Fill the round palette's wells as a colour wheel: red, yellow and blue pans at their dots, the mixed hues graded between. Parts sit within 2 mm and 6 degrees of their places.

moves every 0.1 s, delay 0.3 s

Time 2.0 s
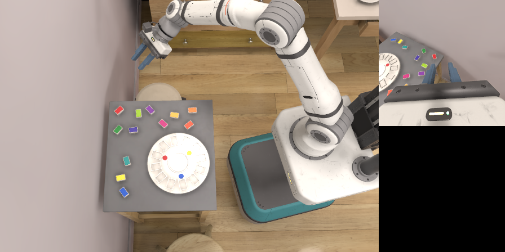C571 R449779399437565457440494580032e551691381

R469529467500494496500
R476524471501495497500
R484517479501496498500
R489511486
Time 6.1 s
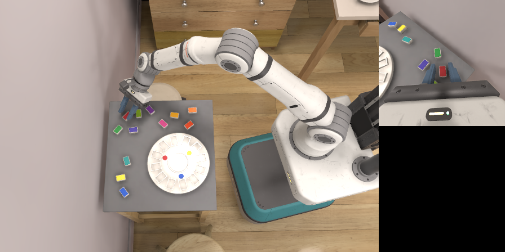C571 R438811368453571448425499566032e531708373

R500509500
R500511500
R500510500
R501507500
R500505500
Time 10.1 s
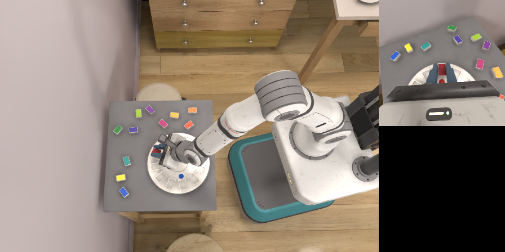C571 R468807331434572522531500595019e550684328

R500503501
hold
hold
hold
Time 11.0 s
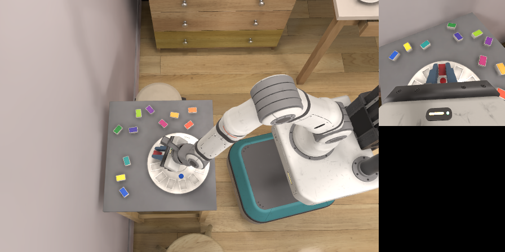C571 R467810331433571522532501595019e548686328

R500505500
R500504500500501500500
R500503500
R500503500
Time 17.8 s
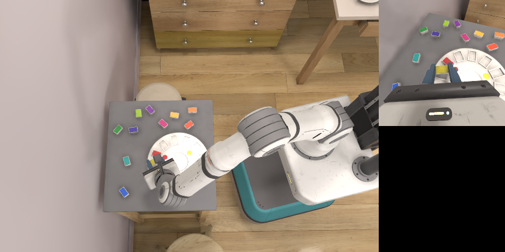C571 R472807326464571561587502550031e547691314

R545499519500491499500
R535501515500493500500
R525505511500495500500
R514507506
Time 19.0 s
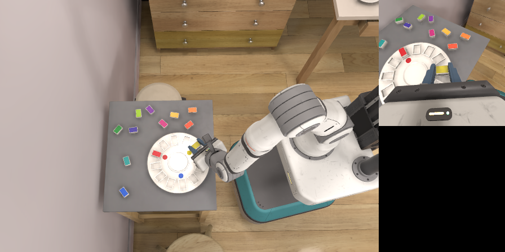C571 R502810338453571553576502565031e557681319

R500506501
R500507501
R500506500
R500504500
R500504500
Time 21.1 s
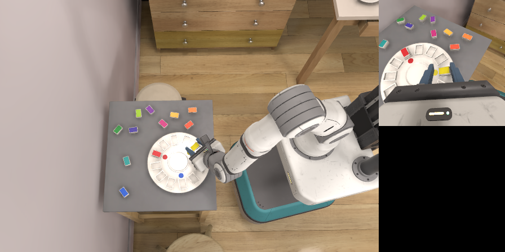C571 R499809336453571553576501565041e558681319

R449501467
R449502466
R449501466
R448501466
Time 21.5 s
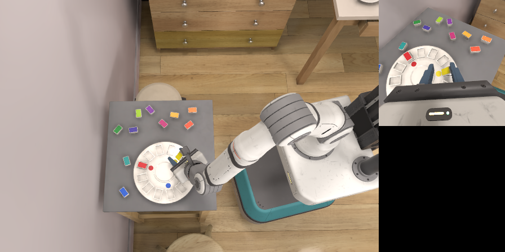C571 R481807325454571554577501564040e551687314

R448501467
R448501467
R452500468
R458500472
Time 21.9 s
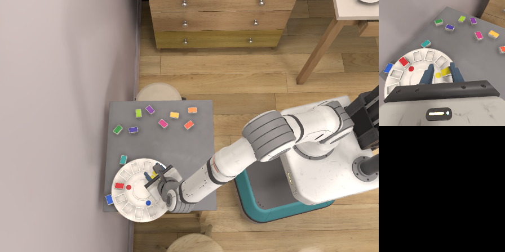C571 R460808312454571554577501564040e542698308

R467502478
R476505484
R485507491500500500500
R493507496
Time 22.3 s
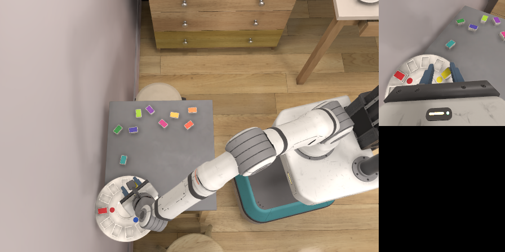C571 R443808301454571554577501564040e535710303

R498506499
R501503500
hold
hold
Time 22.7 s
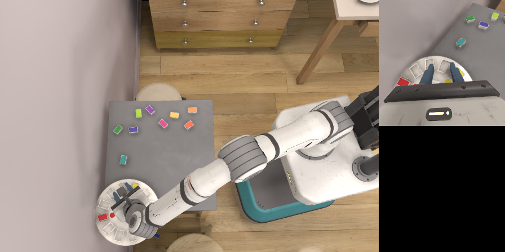C571 R439811298455571554577500564040e532715301

hold
hold
hold
hold
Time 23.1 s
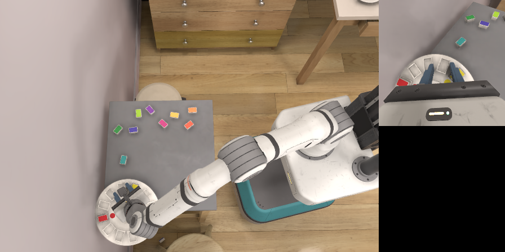C571 R439811298454571554577501564040e532715301

hold
hold
hold
R500501501
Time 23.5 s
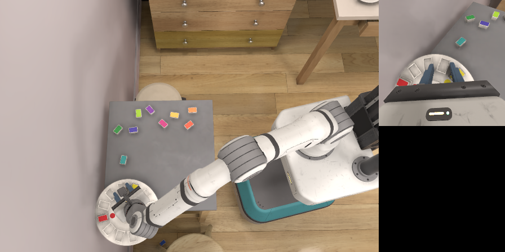C571 R439811298454571554577501564040e532715301

hold
R500502501
R500502501
R500503502
R500502502
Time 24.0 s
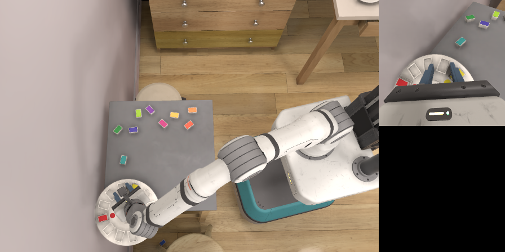C571 R439811298454571554577501564040e532715301

R501502502
hold
R500501501
R500501501
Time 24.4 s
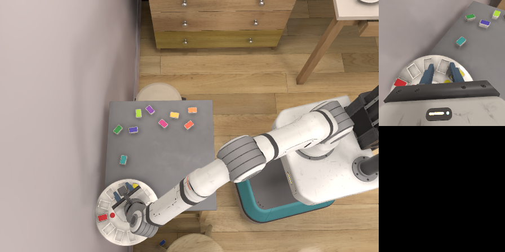C571 R439812299454571554577501564040e531715301

hold
R501501500
hold
R500501500
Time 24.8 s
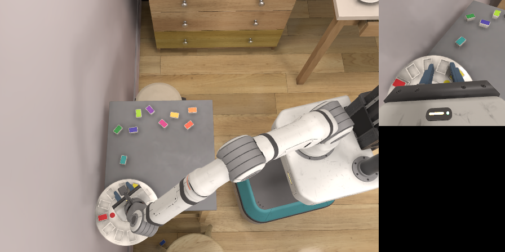C571 R439813300454571554577501564040e531715302

hold
R500501500
hold
R500500500
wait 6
R500501501
hold
R500501503
R501501505
R502501507
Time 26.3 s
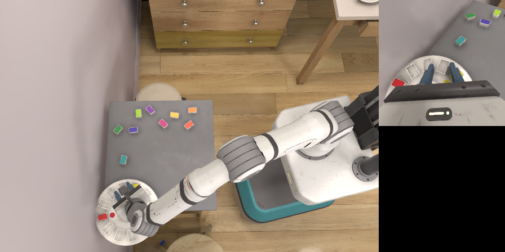C571 R439813299454571554577501564040e531715302

R502501508
R502501508
R502501509
R502501509
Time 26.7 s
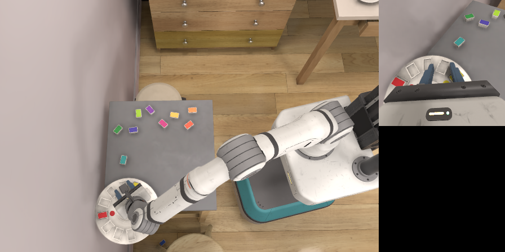C571 R440813301454571554577501564040e531714303

R502501509
R501501508
R501501506
R501501505
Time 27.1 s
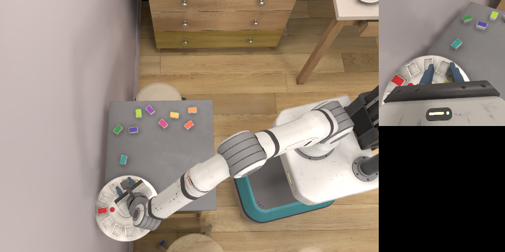C571 R441813305454571554577501564040e532713304

hold
hold
hold
R500498500500500500496
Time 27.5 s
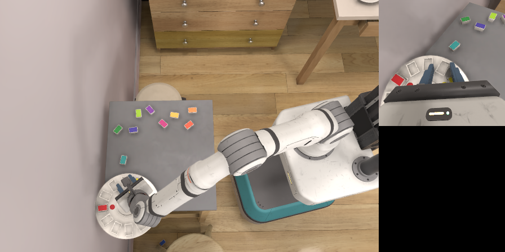C571 R441813306454571554577501564040e532712305

R500496500
R497494500500501500500
R494495499
R487497498500502500500
R482499498500502500500
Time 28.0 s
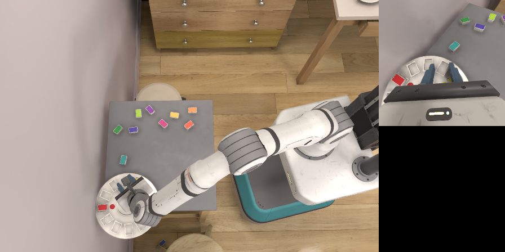C571 R441812306454571554577501564036e532712305

R479500498500502500500
R479501498500502500500
R484502498
R490505499
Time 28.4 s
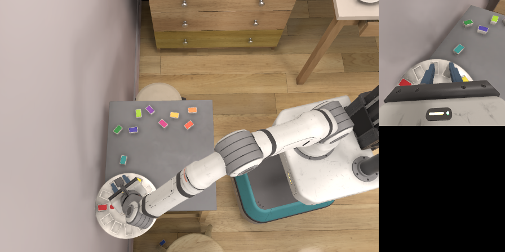C571 R434811306456571555579501562036e529716305

R496505500
R498505500
R499503499
R500502500
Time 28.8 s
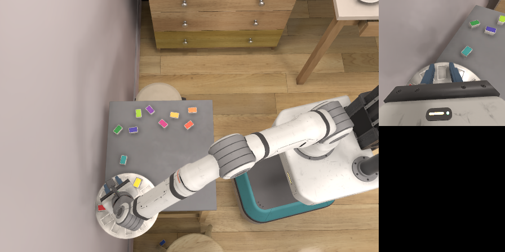C571 R430813305457571556579501561036e526722304

R501501500
hold
hold
R500500500500501500486
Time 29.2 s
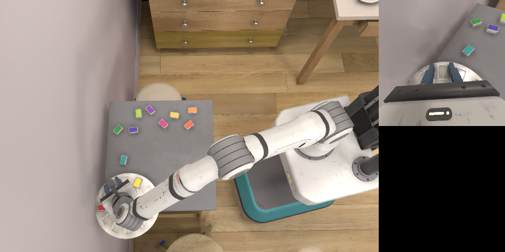C571 R429814305456571556579501561036e526722304

hold
hold
hold
hold
hold
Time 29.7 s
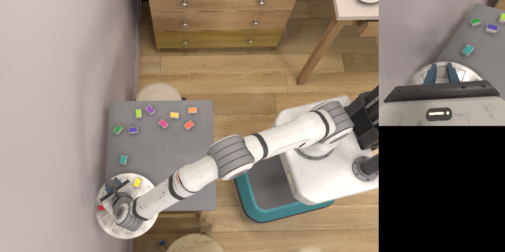C571 R429814305457571556580501560027e526723304

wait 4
R504500502
R508500505500501500500
R514500510500503500500
R519500514500505500500
R525500518500506500500
R530500521500507499500
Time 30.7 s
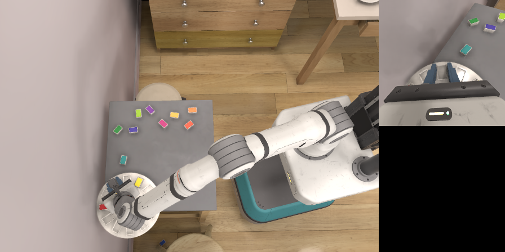C571 R432814307458571557581501559027e527721305

R533500524499507499500
R534500525499508500500
R535500526500508500500
R534500526500508500500
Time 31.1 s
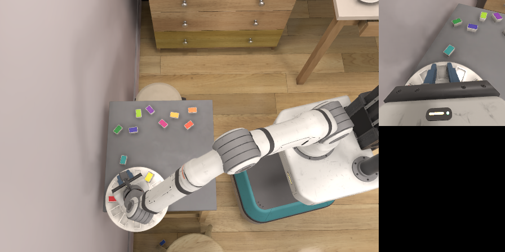C571 R443814314463571560586502551027e530713307

R534500527500508500500
R534500527500508500500
R533500527500508500500
R532500527500508500500
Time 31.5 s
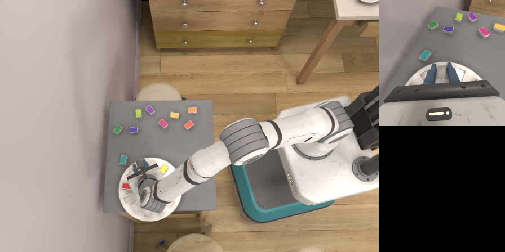C571 R457814325470571564591502541027e533706311

R531500528500508500500
R531500528500508500500
R529500526500508500500
R526500524500507500500
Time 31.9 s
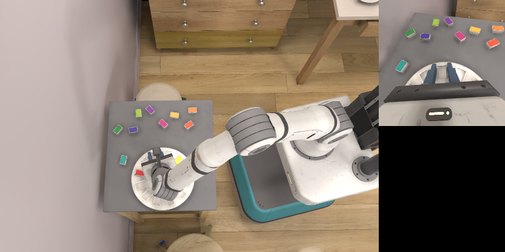C571 R470815335477571566595502531027e537700316

R521500520500505500500
R517500516500504499500
R511500511500503500500
R506500506
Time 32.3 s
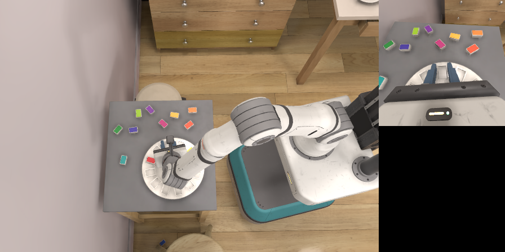C571 R480815345484571568598502521027e539696320

R503500503
R501500501500500500500
hold
hold
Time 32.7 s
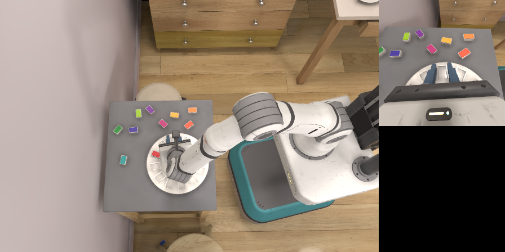C571 R483815348486571569598502518027e539695321

R500500500500500500510
R500500500500500500508
hold
hold
hold
